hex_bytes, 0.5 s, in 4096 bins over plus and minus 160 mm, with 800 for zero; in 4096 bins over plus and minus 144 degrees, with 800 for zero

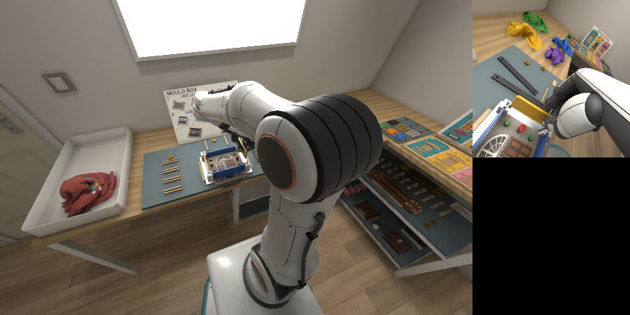R 36 526 547, 4 100 2, 94 -5 34, 0, tips 21 56 176, 34 77 178, 9 78 178, -14 60 80, -31 59 72. Base. Camera 669, 0 74 68, 100 0 0

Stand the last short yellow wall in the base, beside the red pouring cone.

7FF81289C80380180DFFF800800800800800800800800800800800800800800800800800800
